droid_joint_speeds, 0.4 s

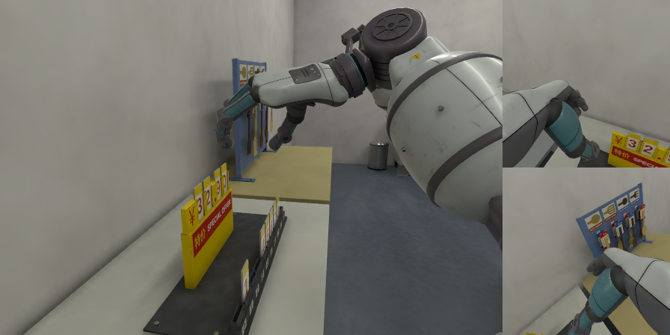R joints 17 75 77 124 73 -95 96, 519 -588 445, 72 37 -59, 42 -90 -5, 119, tips 21 -14 152, 30 130 154, 6 130 155. L joints 119 38 -49 117 47 -90 90, 786 59 379, 40 -48 -78, -90 -35 -25, 75, tips 22 -10 153, 30 -106 155, 6 -106 154. Torso joints 279. Camera 820 615 482, -5 -96 -27, -100 6 -2

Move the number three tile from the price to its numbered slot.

[0.00, 0.00, 0.00, 0.00, 0.00, 0.00, 0.00, 0.00, 0.000, 0.000, 0.000, 0.000, 0.000, 0.000, 0.000, 0.000, 0.000, 0.24, -0.36, -0.38, -0.31, -0.09, 0.17, -0.73, 0.60, 0.000, -0.028, 0.000, 0.000, 0.021, 0.000, 0.000, 0.022, 0.000, -0.001]
